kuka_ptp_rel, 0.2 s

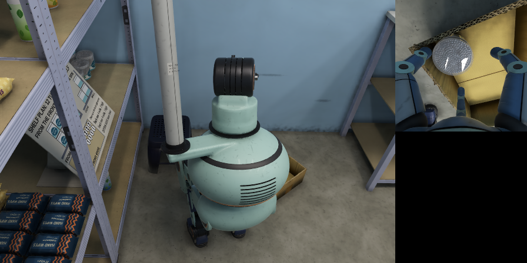R joints 27 101 49 23 15 70, 390 -269 112, 5 -3 -100, -48 -88 1, 120, tips 0 -69 147, 59 34 147, -59 34 146. Torso joints 22. Base. Camera -793 362 1393, 71 -23 -66, -29 -96 2

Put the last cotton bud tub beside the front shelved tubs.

PTP_REL {A1 -0.37, A2 1.13, A3 -1.69, A4 0.34, A5 0.44, A6 0.08}
GRIP(120.9)
